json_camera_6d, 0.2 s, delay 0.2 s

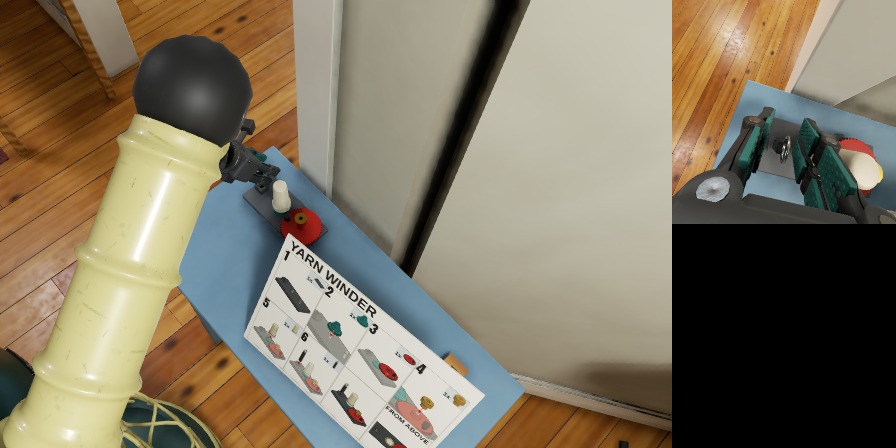R -164 -121 1258, 34 9 94, 69 65 -31, 34. Camera 1167, 4 -45 -89
{"arm": {"position": [-0.164, -0.121, 1.258], "rotation": [0.637, -0.753, -0.163, 0.691, 0.652, -0.311], "gripper": 0.034}}

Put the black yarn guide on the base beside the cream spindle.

{"arm": {"position": [-0.173, -0.139, 1.196], "rotation": [0.638, -0.753, -0.162, 0.691, 0.652, -0.310], "gripper": 0.070}}
